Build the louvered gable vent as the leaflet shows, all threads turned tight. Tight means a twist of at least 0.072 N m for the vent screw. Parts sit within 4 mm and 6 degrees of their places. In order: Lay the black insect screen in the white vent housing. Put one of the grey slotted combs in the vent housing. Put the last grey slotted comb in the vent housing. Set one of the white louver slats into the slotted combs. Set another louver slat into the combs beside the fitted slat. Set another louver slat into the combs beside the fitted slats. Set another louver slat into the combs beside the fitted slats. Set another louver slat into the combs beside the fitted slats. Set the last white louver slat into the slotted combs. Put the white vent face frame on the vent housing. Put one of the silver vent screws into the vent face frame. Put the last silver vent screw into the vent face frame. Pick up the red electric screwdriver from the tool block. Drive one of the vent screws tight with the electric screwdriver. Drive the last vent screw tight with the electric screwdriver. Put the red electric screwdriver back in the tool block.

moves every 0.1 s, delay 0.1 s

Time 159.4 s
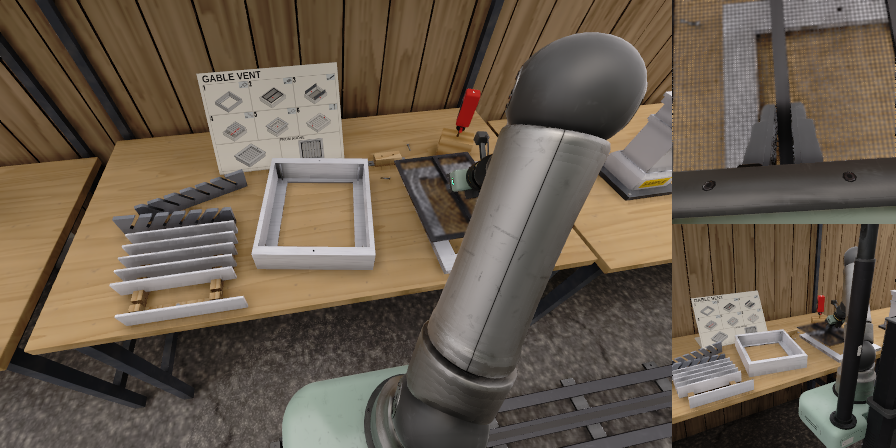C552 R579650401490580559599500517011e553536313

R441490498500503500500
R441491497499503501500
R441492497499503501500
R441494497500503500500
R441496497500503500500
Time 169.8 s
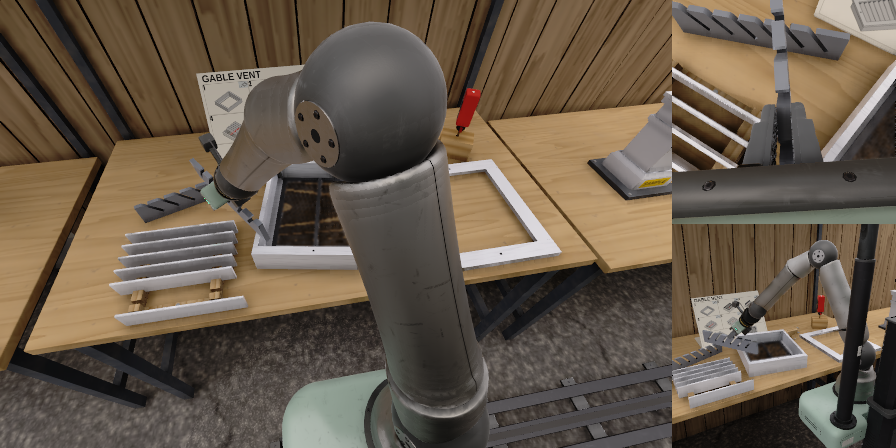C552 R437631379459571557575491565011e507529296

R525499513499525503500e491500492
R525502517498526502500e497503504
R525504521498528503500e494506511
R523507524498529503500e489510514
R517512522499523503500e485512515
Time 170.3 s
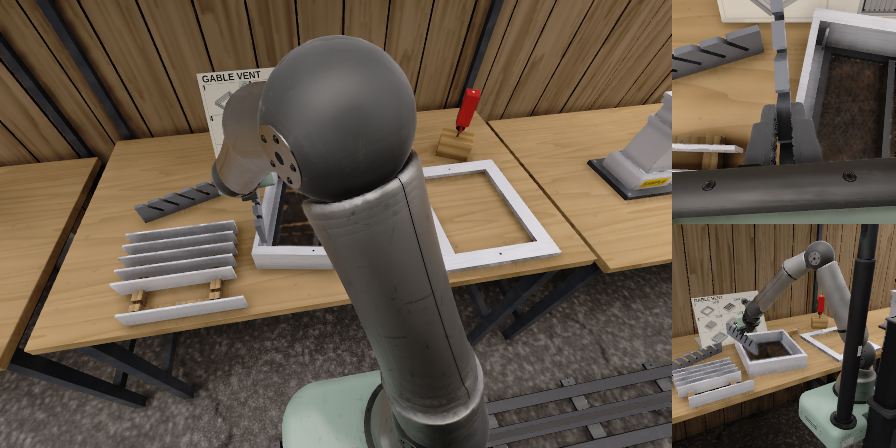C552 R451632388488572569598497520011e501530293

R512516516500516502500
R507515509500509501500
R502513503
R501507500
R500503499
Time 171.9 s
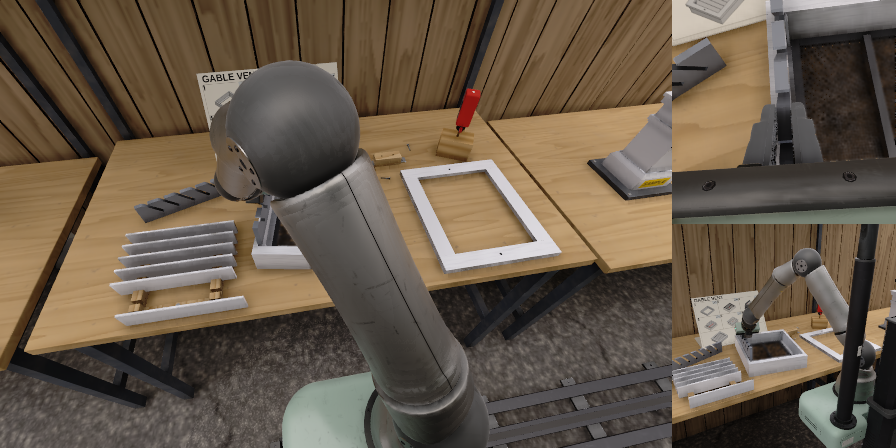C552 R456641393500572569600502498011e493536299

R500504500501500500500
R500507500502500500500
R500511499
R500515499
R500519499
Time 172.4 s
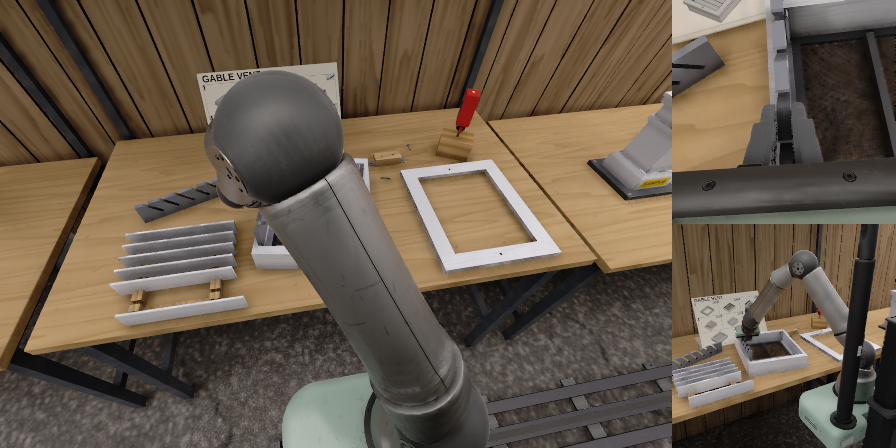C552 R456645394500571571600502498011e490538299

R499520499
R499517499
R500513500501500500500
R500507500
hold
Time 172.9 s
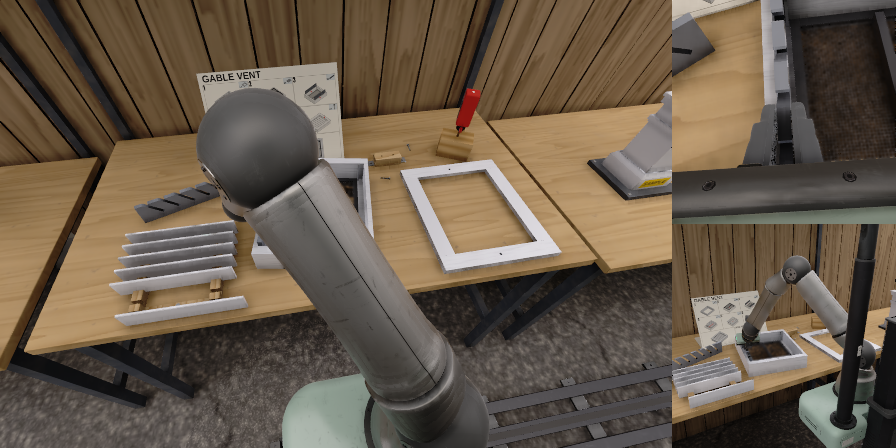C552 R456655393500570571600502498011e484543302

hold
hold
R500500500500500500513
hold
hold
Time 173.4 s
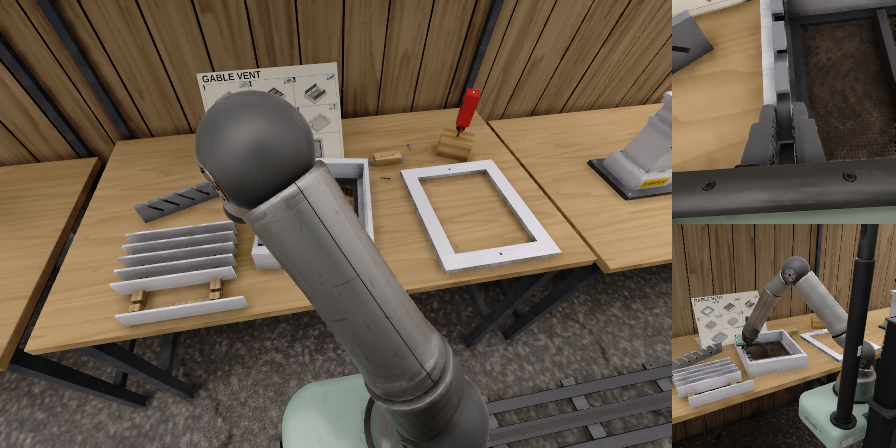C552 R456655393500570571600502498024e484543303

hold
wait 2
R500493500
R500487500
R500485500
R500488500
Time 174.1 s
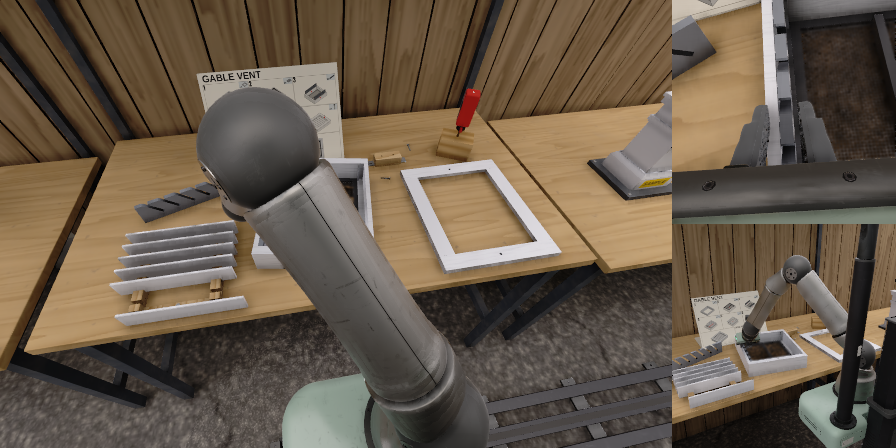C552 R456652393500570571600502498024e485542301

R500493500
hold
hold
R500500500 B500501500
B500508500
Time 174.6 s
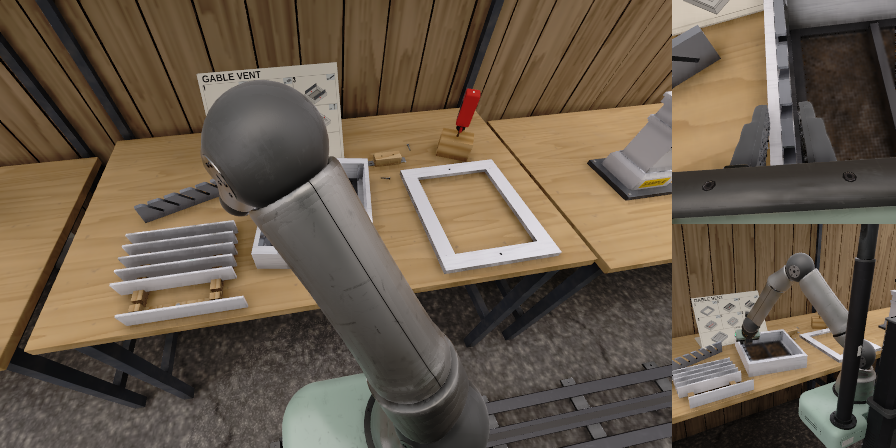C552 R456649393500570571600502498024e487540300

B500522500
B500537500
B500549500
B500555500
B500555501
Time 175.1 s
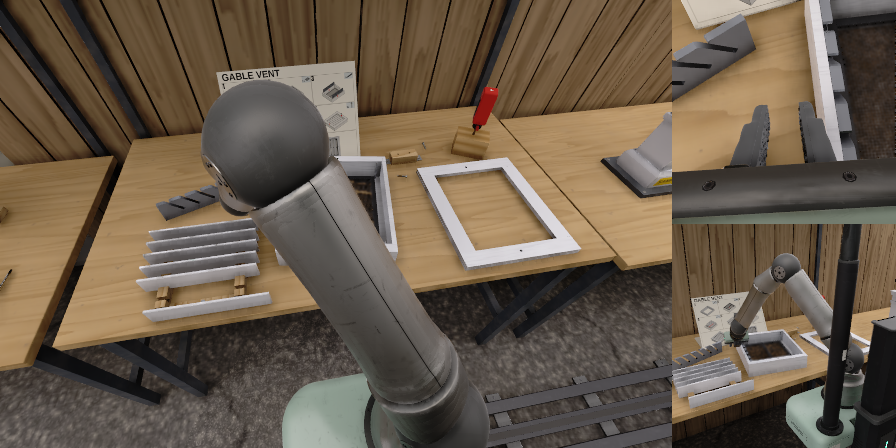C552 R455649393500570571600502498024e490540301

B500550501
B500540500
B500527500
B500511500
hold
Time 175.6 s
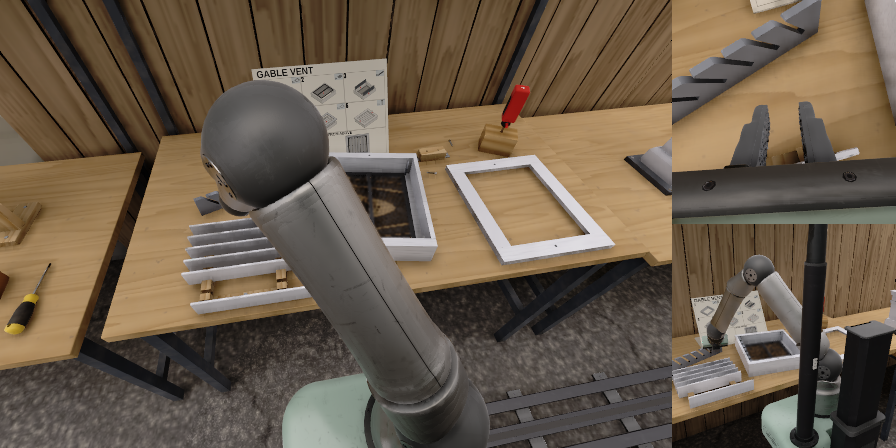C552 R456649393500570571600502498024e488540300

hold
hold
hold
hold
R497500504500505501500
R493499508499510501500
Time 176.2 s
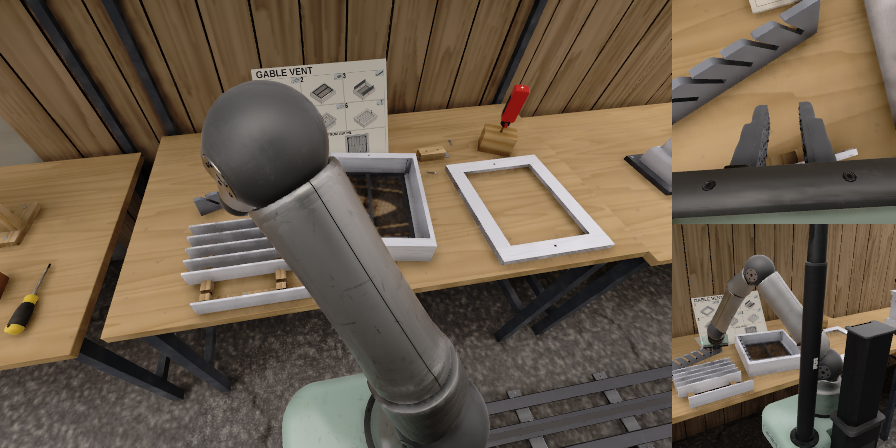C552 R456649393500570571600502498024e487540300

R488499512499516501500
R484498516499523502506
R478499521499530503500
R475499524499535504500
R476499522501533503500
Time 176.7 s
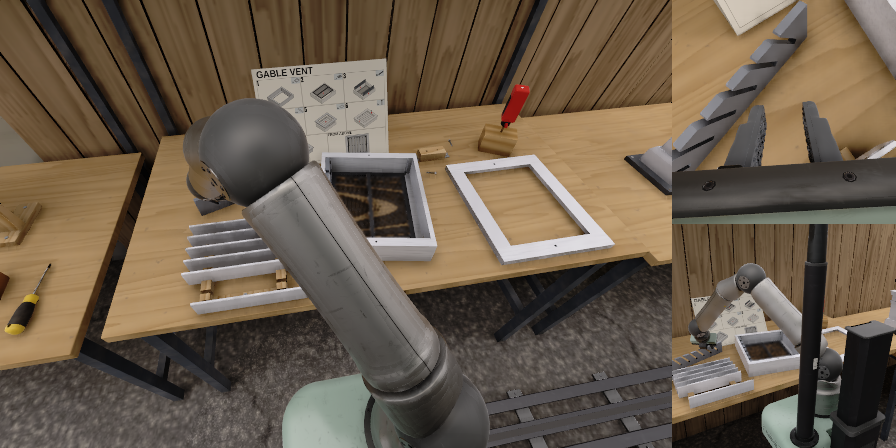C552 R448648401523572566592505462030e481550309

R479498519502529502500
R481498516503526501500
R485501514503521500500
R487503513503517500500
R490505510503512500500
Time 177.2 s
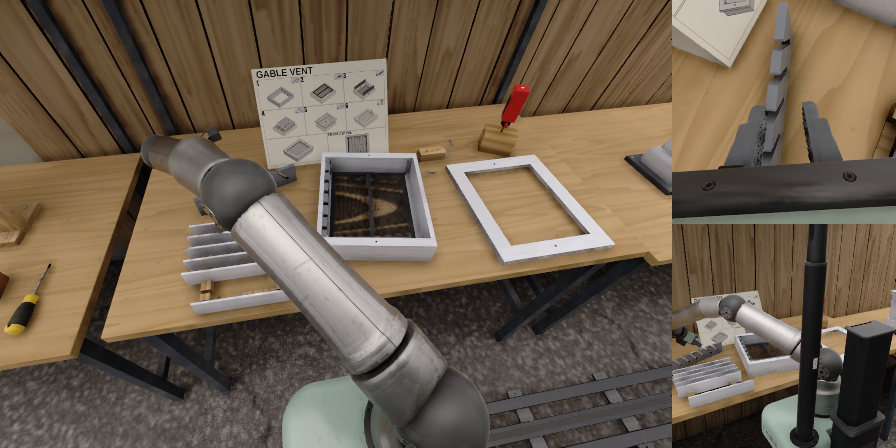C552 R437648411552572547559509420030e468579322

R494510506502507500500
R497508503502503500500
R499504502501501500500
hold
R500500501
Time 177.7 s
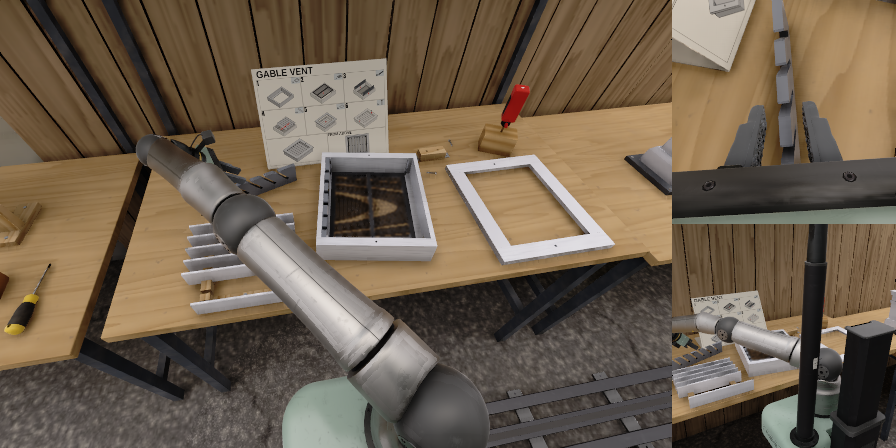C552 R434652414558570542548512413030e465599327

hold
hold
hold
R500507501
R499515502
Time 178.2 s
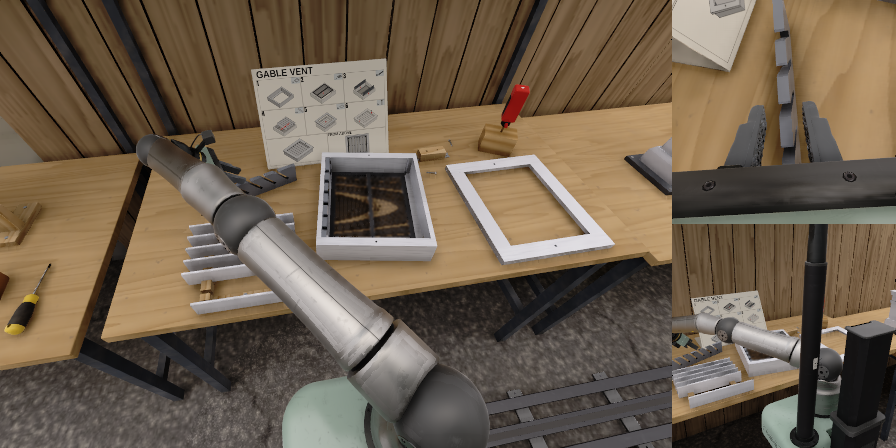C552 R434652414557570542548512413030e465599327

R499518502
R499515501
R499508501501500500500
hold
hold
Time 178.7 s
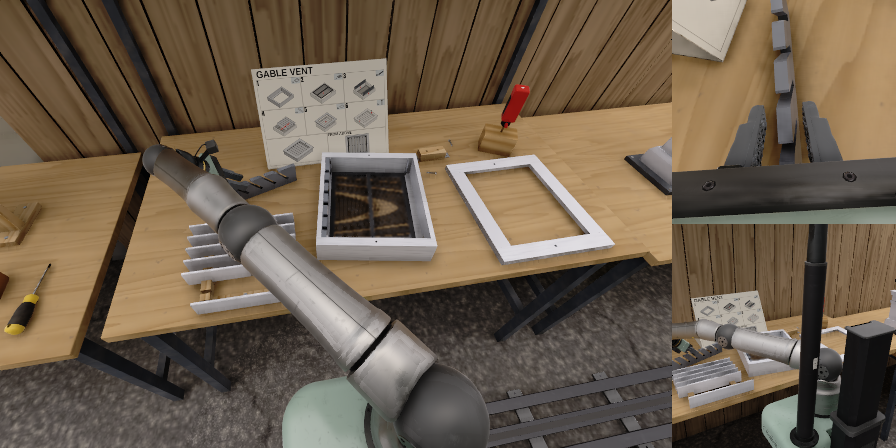C552 R434659415558570542548512413030e464606327

R500500500500500500470
R500500500
hold
hold
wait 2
R501491499
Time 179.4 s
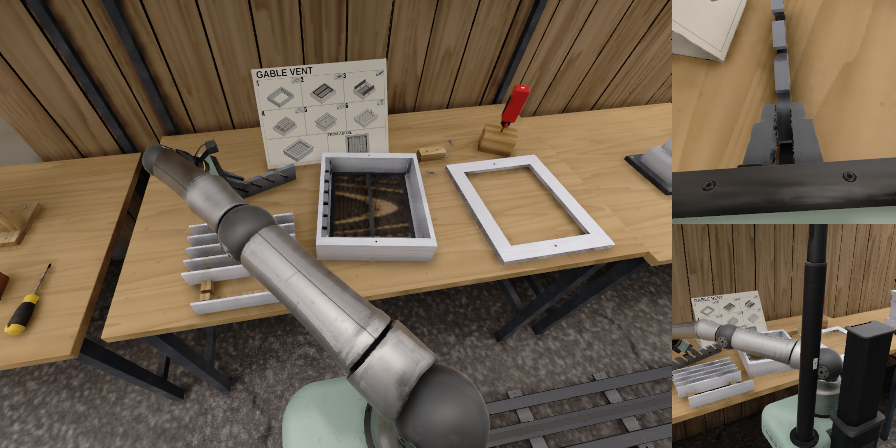C552 R434659415558570542548512413011e464606327

R502480498
R505467496500499500500
R511460495500498500500e506445489
R522461495499495500500
R532469496499493499500
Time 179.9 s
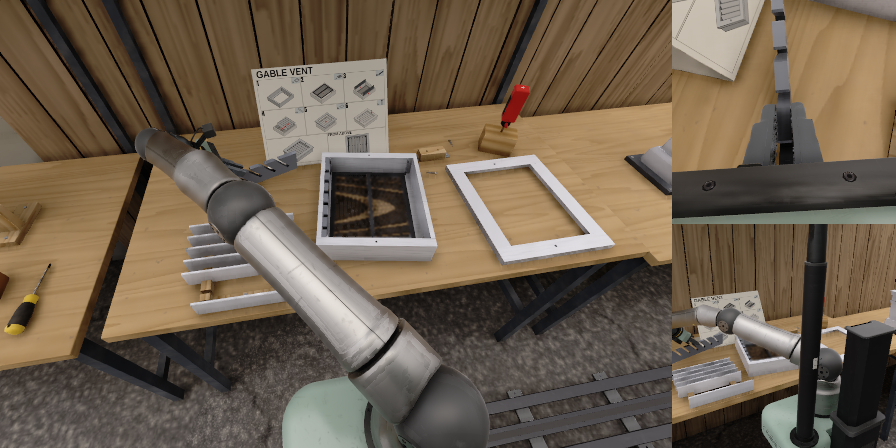C552 R437644413556570544551513415011e466589325

R540474496499492499500
R545475494498490499500
R551475494498488499500e536442479
R555477494498488499500e538448477
R555480494498488499500
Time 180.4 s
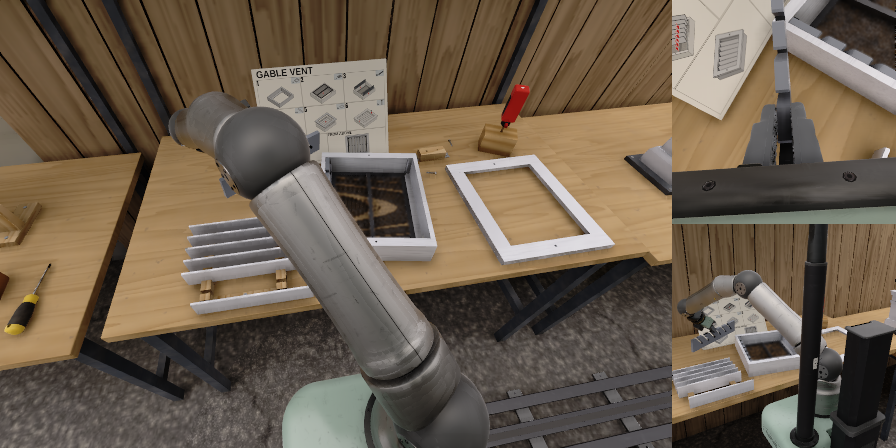C552 R462630411548570553567510426011e482554315

R556483494498487499500
R557487494499487498500
R557490493499487498500
R557493493498487499500
R558494493499487499500
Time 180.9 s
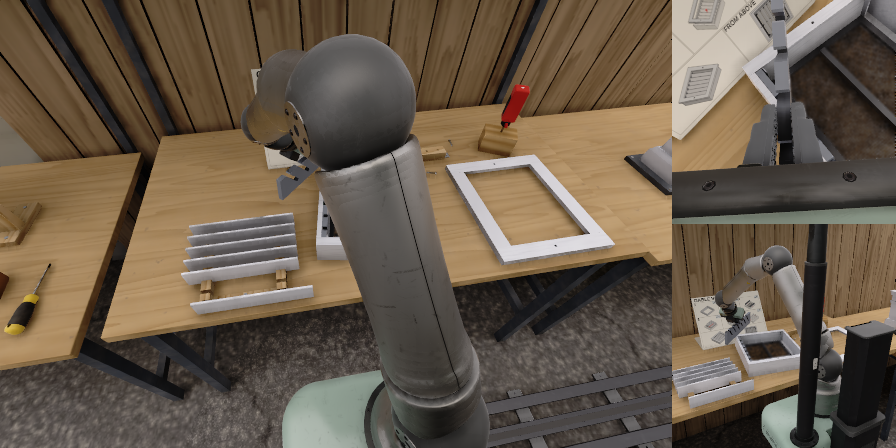C552 R493622407534571561584507446011e504533303

R558497494499487498500
R558500494499487498500e526488483
R558503494499487498500e522491485
R557506493499487498500e520493490
R550508494499489499500
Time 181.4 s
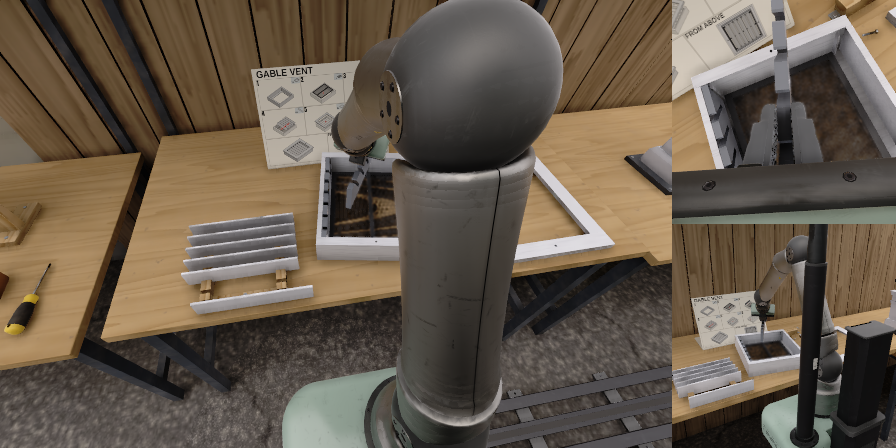C552 R528623403518572567596503471011e523524293

R533507496500492499500
R519504498500496499500
R513505498500497499500e506500503
R515505498500497500500e518500503
R516505498500496500500e526500502
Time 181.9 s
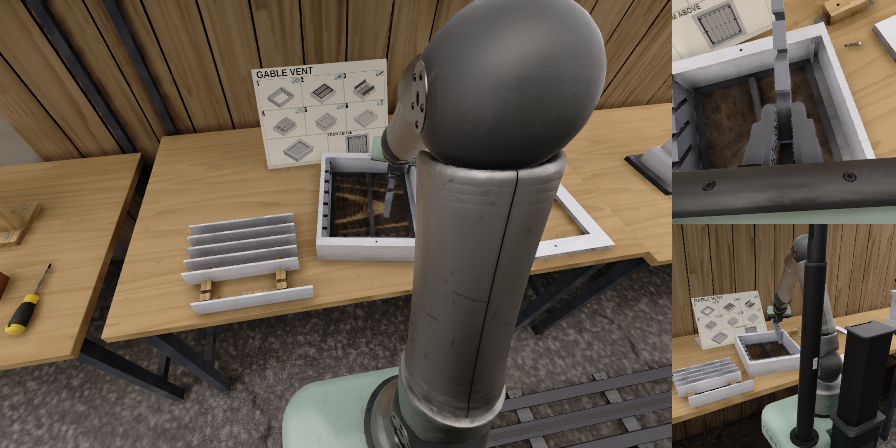C552 R539626401512572568598502481011e525524293

R516504498500496499500e527500501
R514504498500496499500e525500501
R516505498500496500500
R519507498500496500500
R520507498500495499500
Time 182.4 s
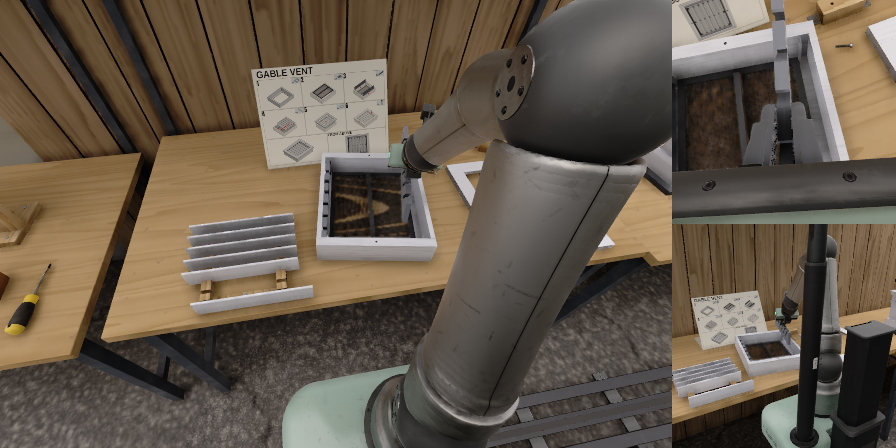C552 R549630400507572569599501489011e543525294

R520507498500495499500
R520510498500496500500
R519514498500496500500
R515516498500496500500e526509505
R508516499e517508507
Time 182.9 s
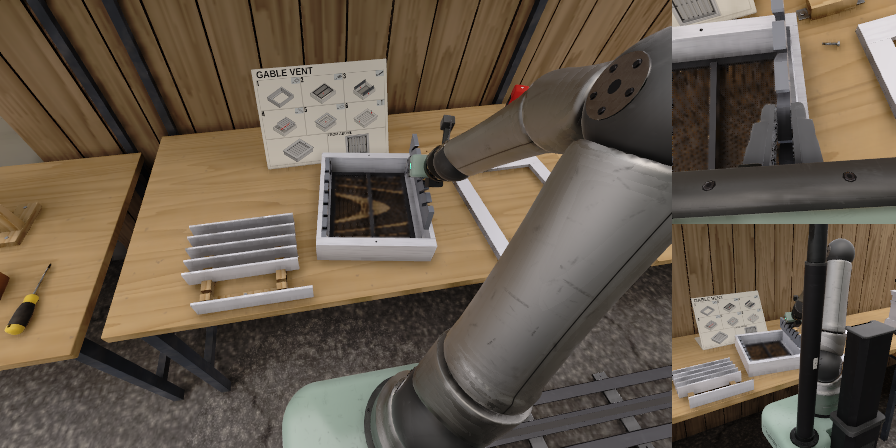C552 R559636399502572569600500497011e560529295

R502512499e509506507
R500506499e503503503
Re501501501
hold
hold
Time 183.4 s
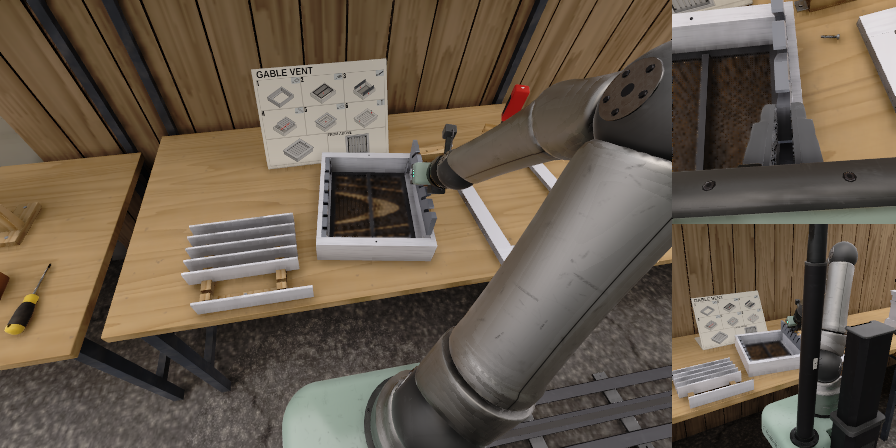C552 R560640399501572569600500498011e562530297

hold
R501501500
R501502500500499501500
R500504500
R501505500
R499504501
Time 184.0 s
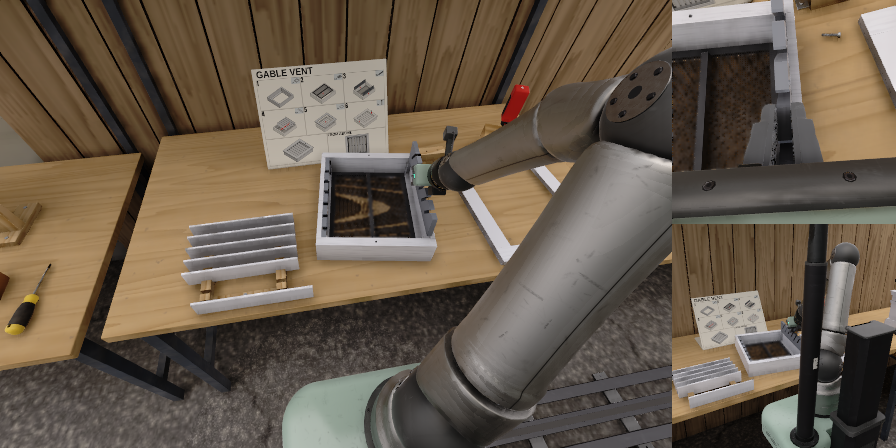C552 R560641399500572569600501499011e564531297

R500503502501500500500
R500505501
R501508499502500500500
R500511499
R500514499
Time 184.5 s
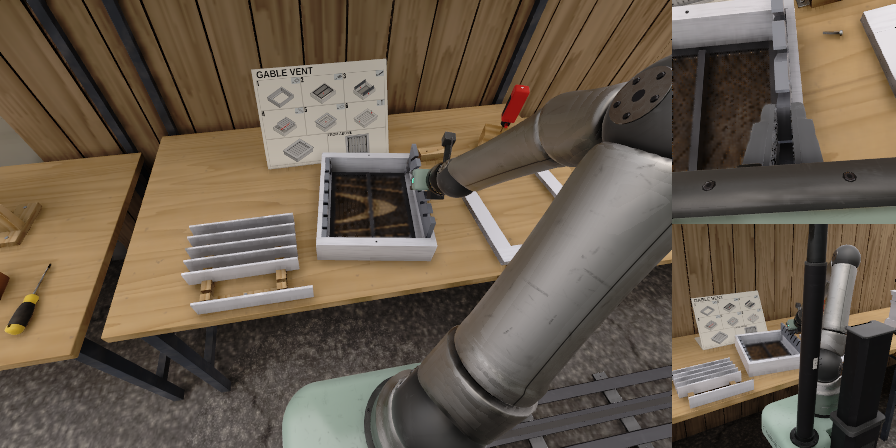C552 R560644399500571571600501499011e567533299

R500518499
R501520499
R501518500
R500514500
R499507499501500500500
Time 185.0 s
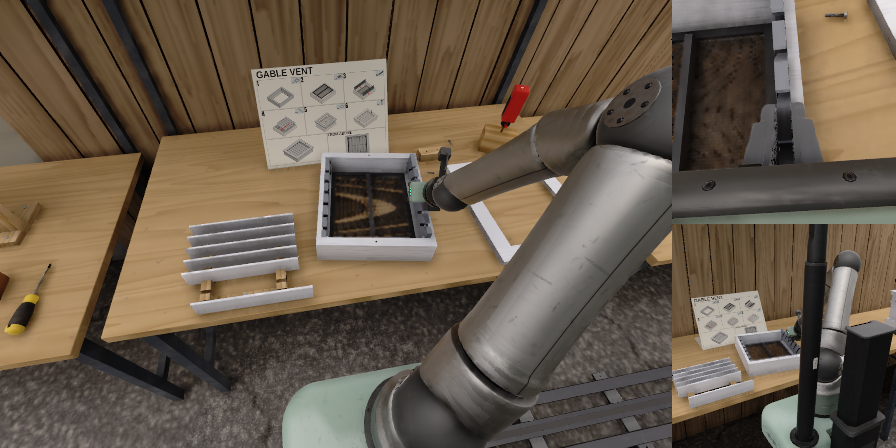C552 R560655399500571571600501499011e574540306

hold
hold
hold
R500500500500500500513
hold
hold
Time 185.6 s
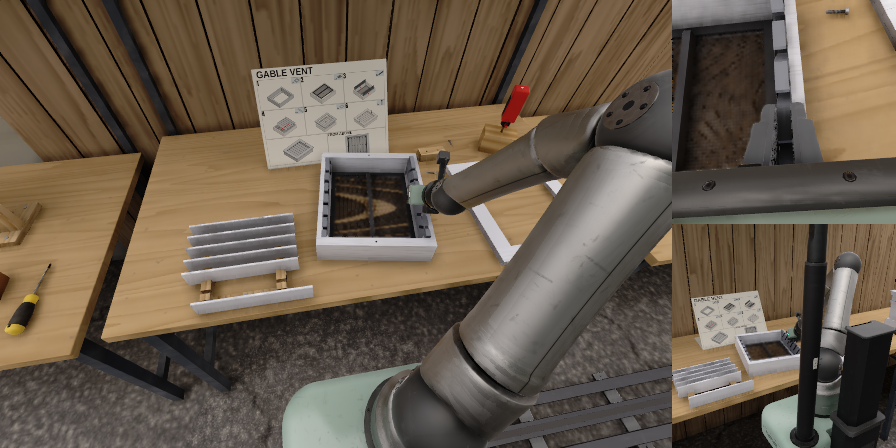C552 R560655398500570571600501498013e574540306

R500500500
hold
hold
hold
R498492499499501501500
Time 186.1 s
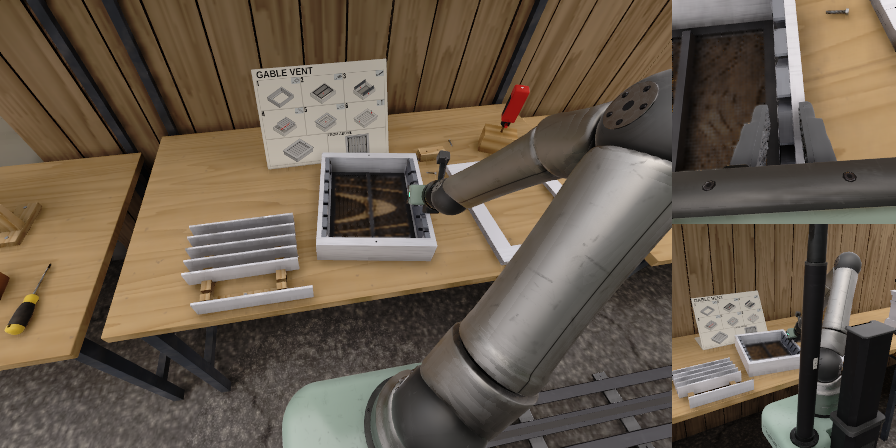C552 R560655399500570571600501498024e574540306

R494485496498501503500
R483486488496503507500
R472491480493507512500
R459496474490509516500
R451500468487510519500
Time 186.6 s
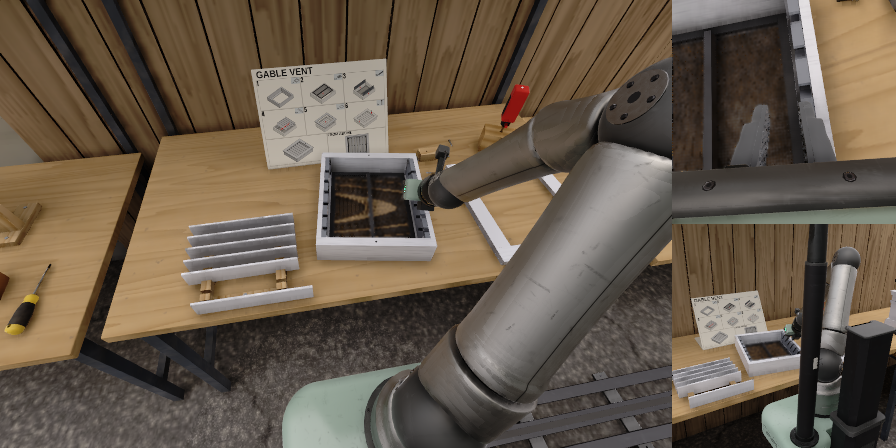C552 R553650393496575567599512492024e568534301

R449502466486511520500
R447502465486511520500
R448502465485512519500
R447501464484513519500
R447501464483513518500
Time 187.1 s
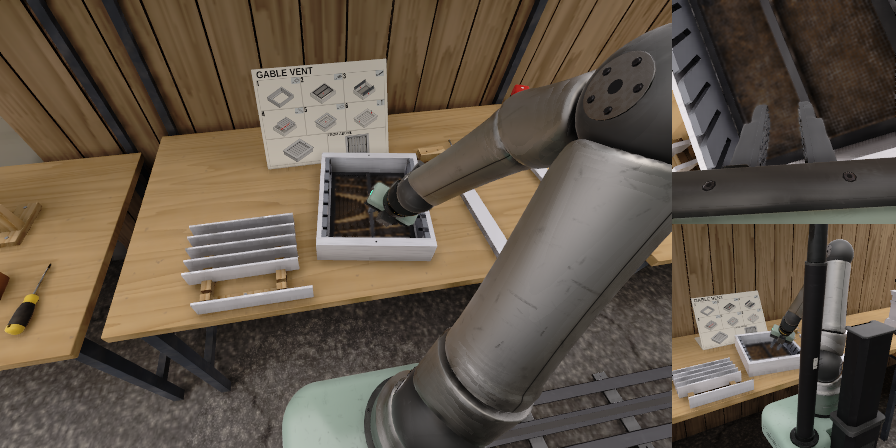C552 R525650375479585548584541465024e556528296

R448501465482512517500
R447501465481512516500
R448501464480513514497
R448501464480513513500
R448500465480513512500
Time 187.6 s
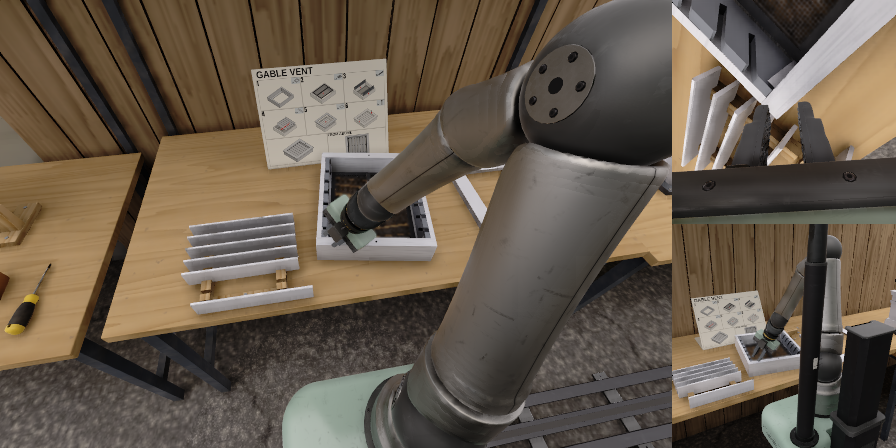C552 R496651355461589526557545431021e543525294

R448500464478513511500
R448500464478513510500
R450499466478513509500
R452499467479512509500
R459503472482510507500
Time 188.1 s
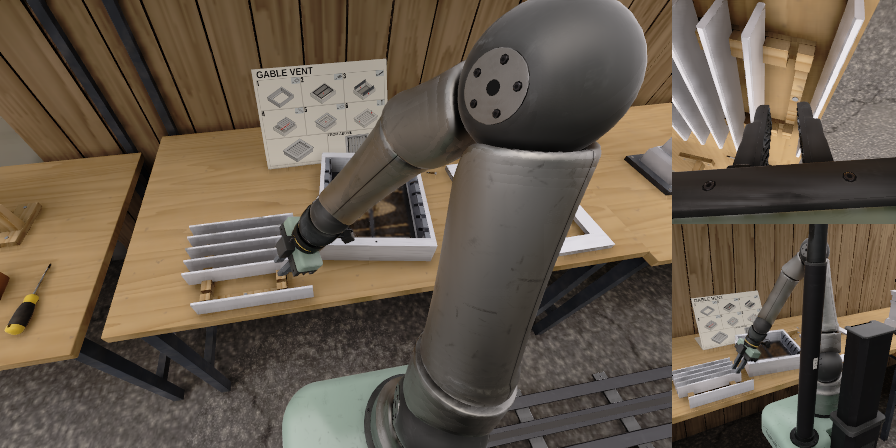C552 R467651336447585502529520407021e534526299

R469507478485507505500
R481510487491504504500
R491511495496502502500
R498508499
hold
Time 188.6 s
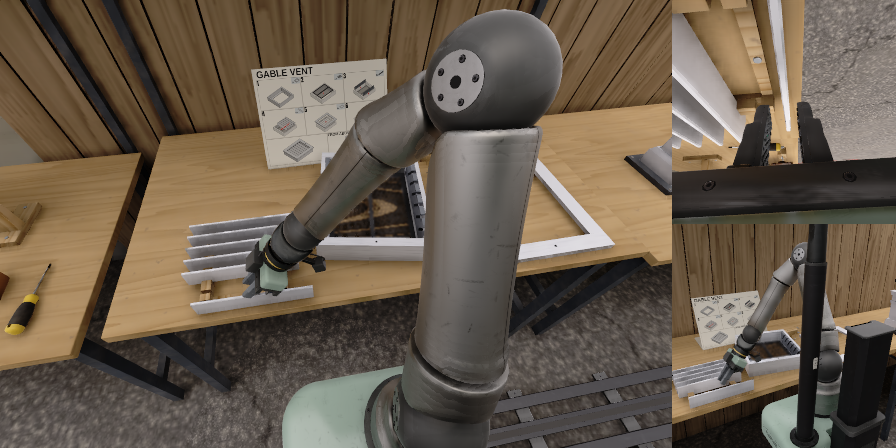C552 R452655326440579490516500401021e532532311

hold
hold
R500500500
hold
R500504500
R500513500500501501500
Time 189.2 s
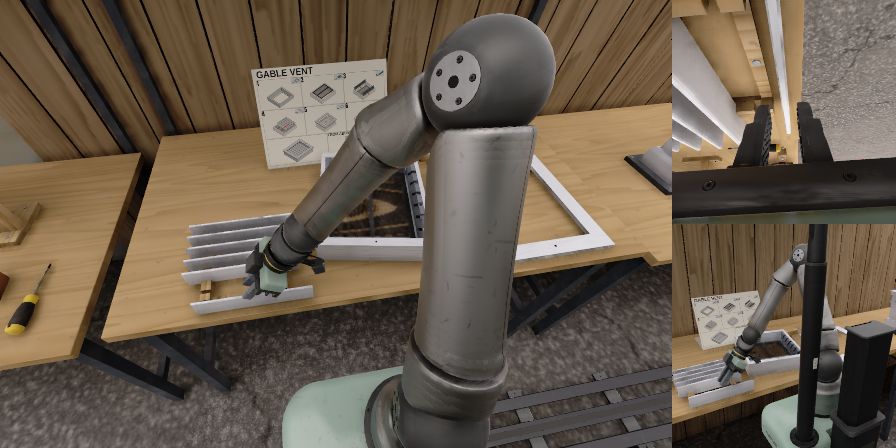C552 R452656326440579490517500401021e533533313

R500518500
R501518500
R500513499e512519521
R500506500e504508509
Re500501501
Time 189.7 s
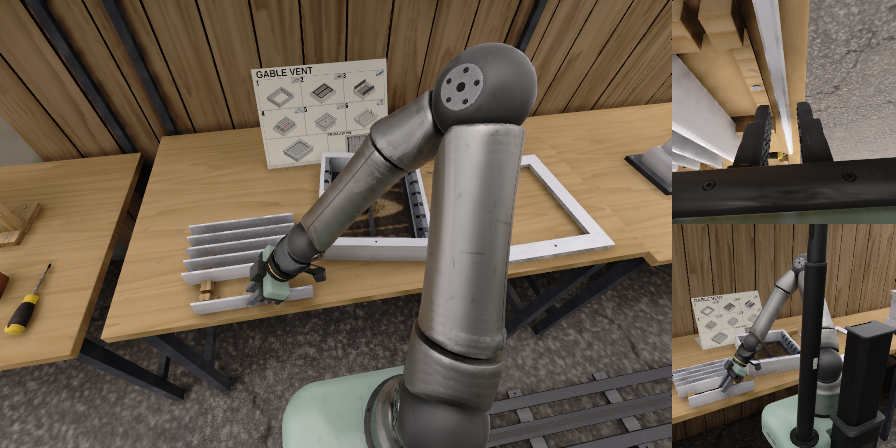C552 R452664326439578490516500401021e540543326

hold
hold
hold
R500500500500500500479
hold
hold
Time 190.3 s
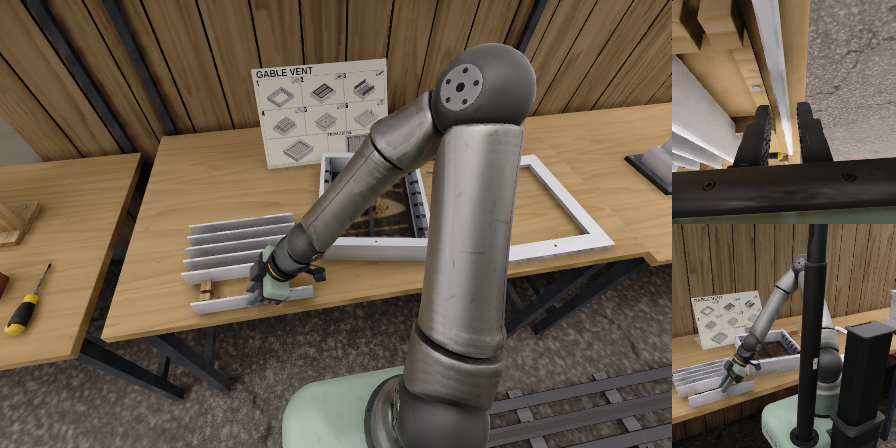C552 R452664326439579490516500401008e540544326

hold
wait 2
R500491500
R500479500
R500465500
R504455505501500500500
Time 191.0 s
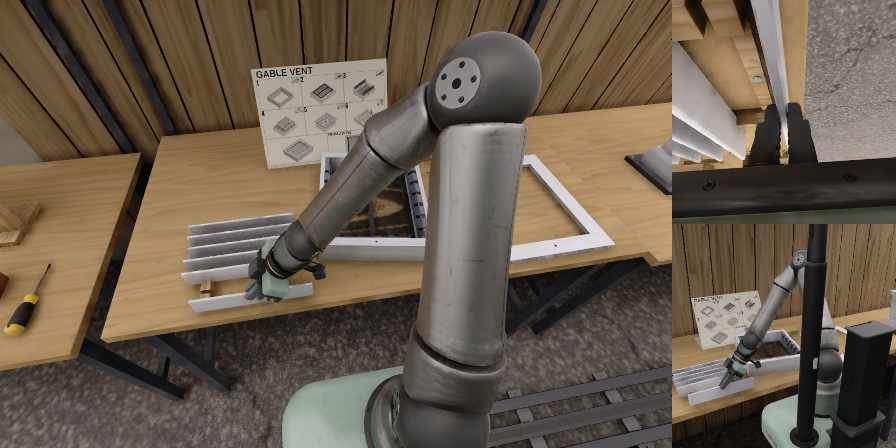C552 R452657326439578490516500401006e533533312

R517458519505501500500
R530469535508502501500
R537479546509503502500
R540486549511503502500
R541490549512502502500
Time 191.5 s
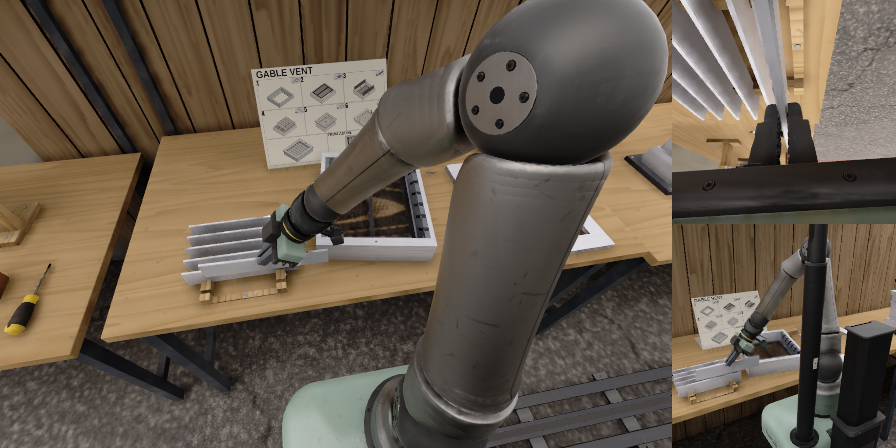C552 R466639342437578502512513402006e535524293

R541493549511503502500
R541495549511503502500
R541496549512503501500
R542498550512503501500
R542500550511503501500
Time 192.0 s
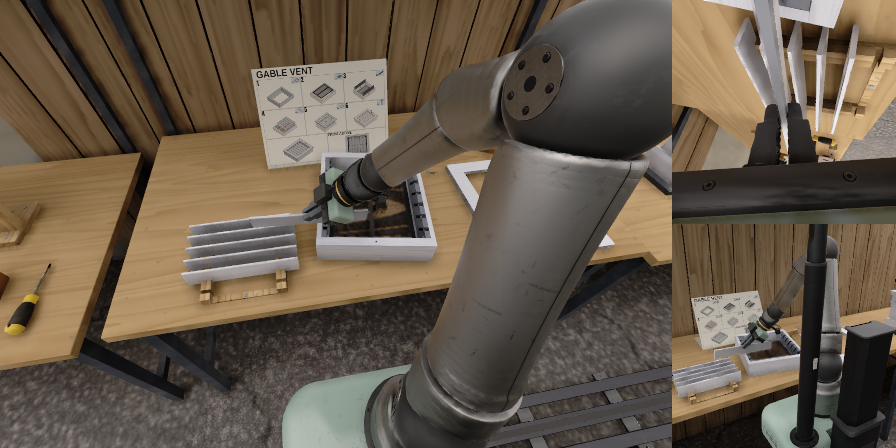C552 R486636366436574520508532406006e543526296

R542502549511503501500e528514521
R541503549512503501500
R542506549512503501500
R541508547511503501500
R537509543510503501500
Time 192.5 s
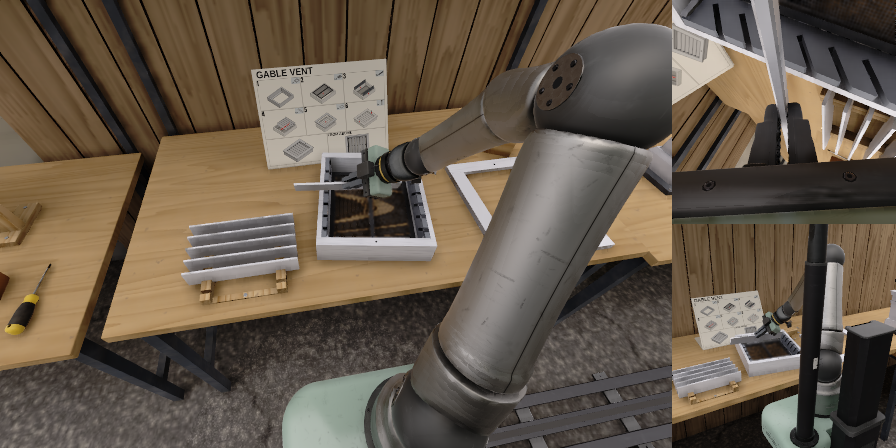C552 R510638393436566538503552414006e558534308

R532510538509503500500
R523511531507502500500
R514512523505501500500
R507512517
R503511512501501500500
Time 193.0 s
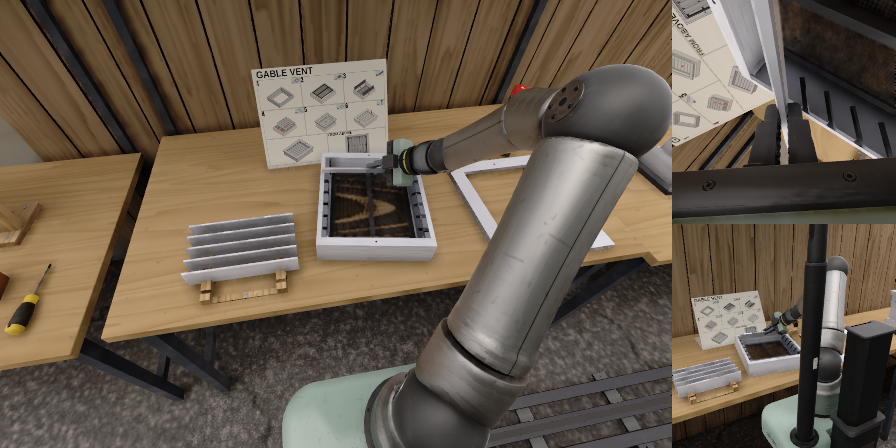C552 R525644412437559550499564423006e569546318

R501506507
hold
R499500500
hold
hold
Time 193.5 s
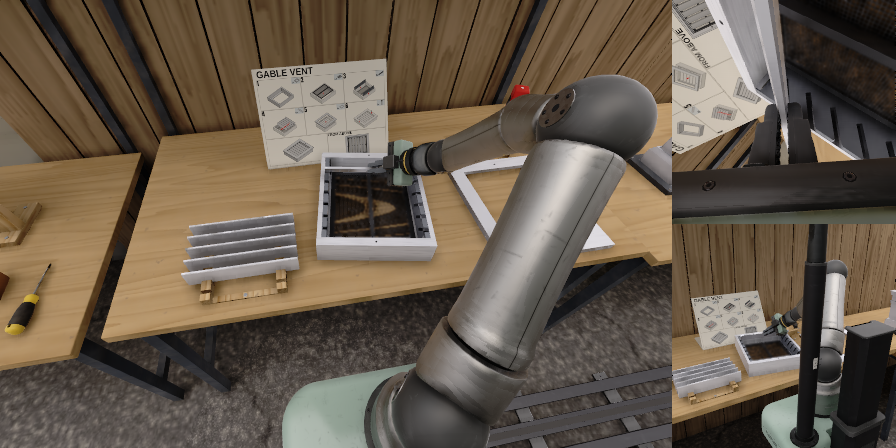C552 R526647416437559551499564424006e571549321

hold
R500502502500500501500
R500505503
R501504503
R501502502
R501503503501501499500
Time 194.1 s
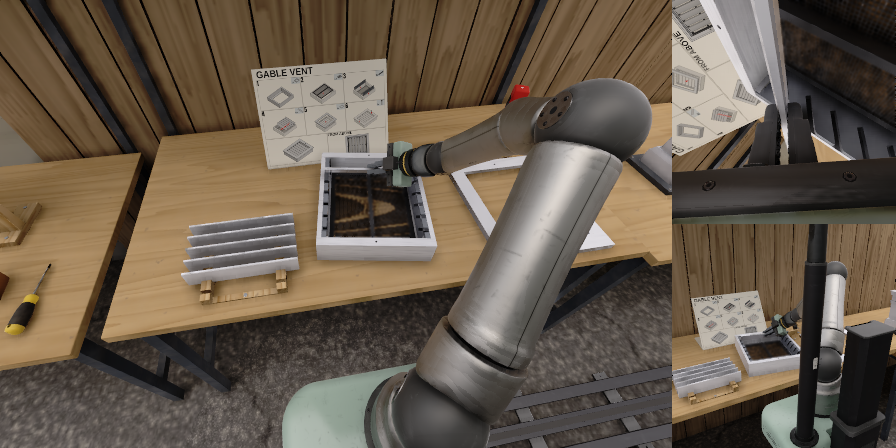C552 R526648416437558551498564424006e571551322

R500506505501501498500
R499510507500501499500
R499513510
R500516514
R500517515500501499500
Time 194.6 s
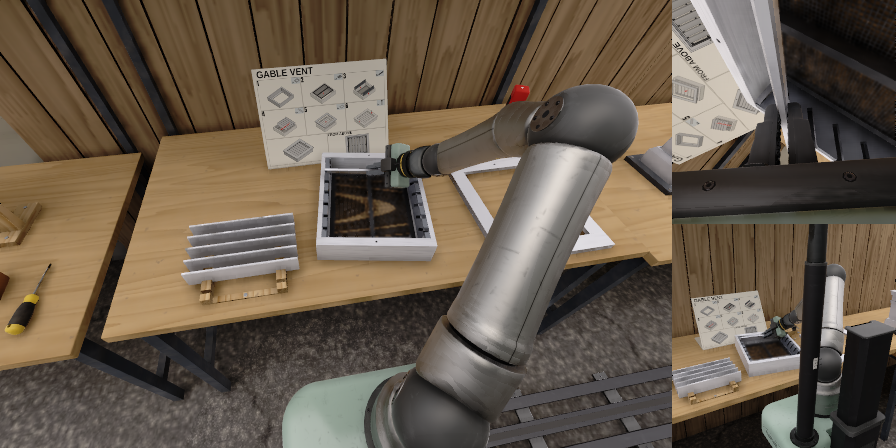C552 R526653420438559552498565424006e572554326

R500515513
R500511510
R500506505
hold
hold
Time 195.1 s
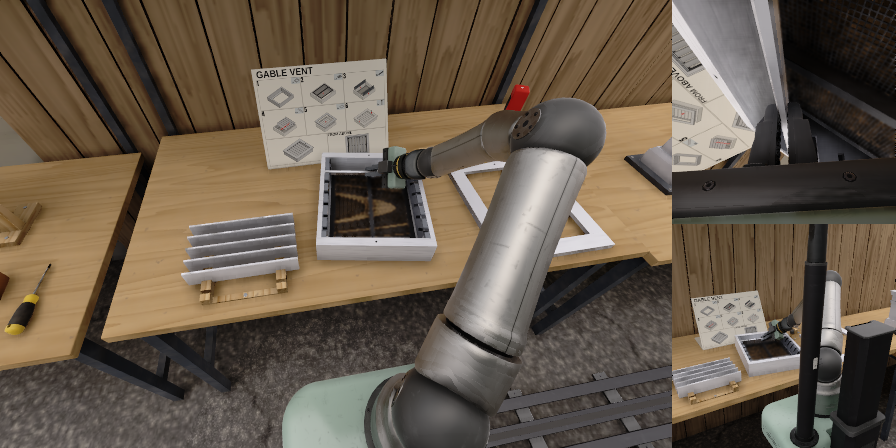C552 R526660426439560552498565424006e572561331

hold
R500500500500500500510
R500500500500500500509
hold
hold
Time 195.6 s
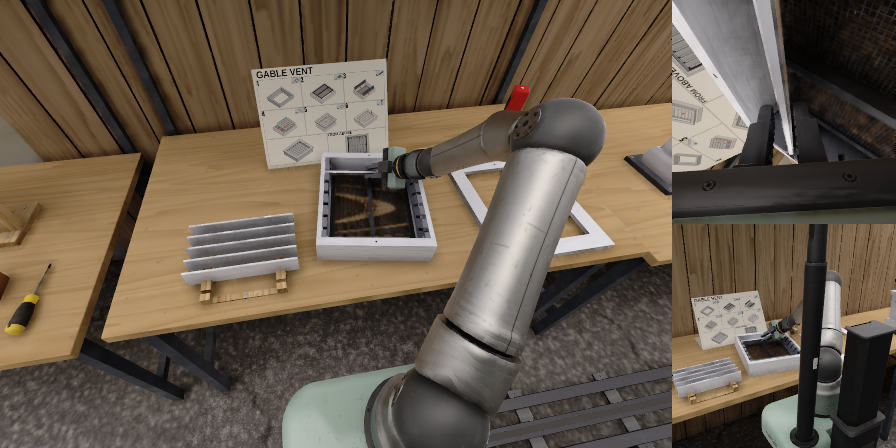C552 R526660426439560552498565424015e572561331

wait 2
R500493494
R498486487499499500500
R486480481497499500500
R472479477494498500500
R459479475491497500500
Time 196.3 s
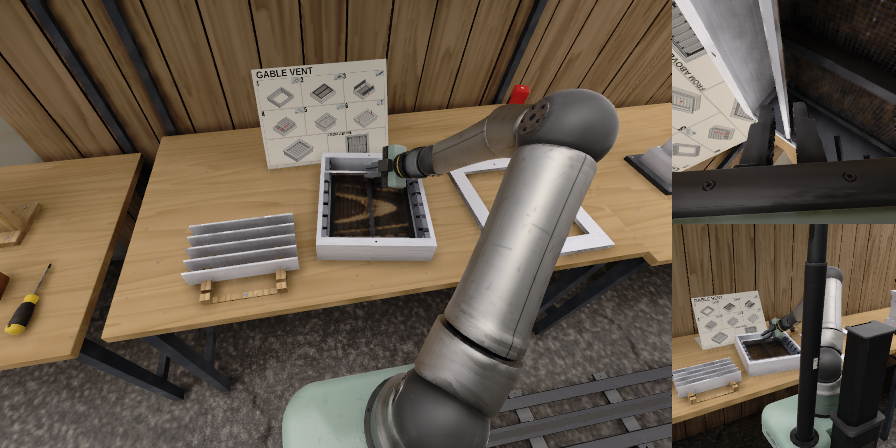C552 R523654421439561551499563423015e570555328

R451483474489497500500
R446487475487496500500
R445489475487496500500
R444492474487497499500
R444495473487497499500
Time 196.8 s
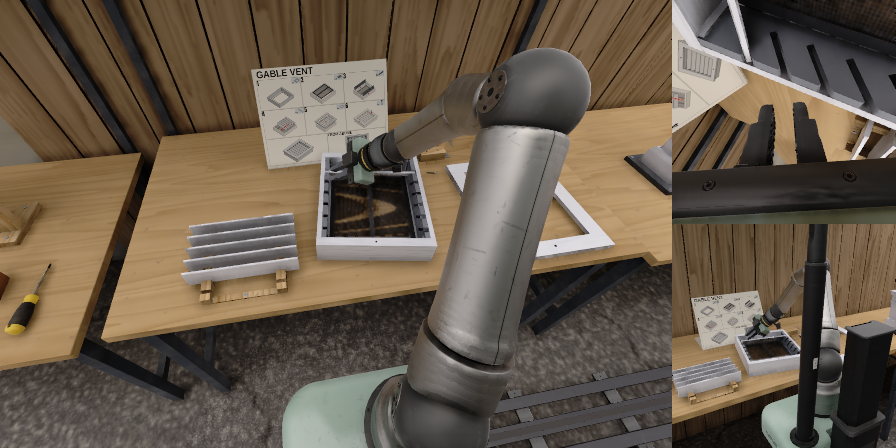C552 R497645407436569533504546411015e550543323

R444497474487496499500
R445498475487497499507
R444500474487497499500
R445503474488497498500
R446507474488497498500
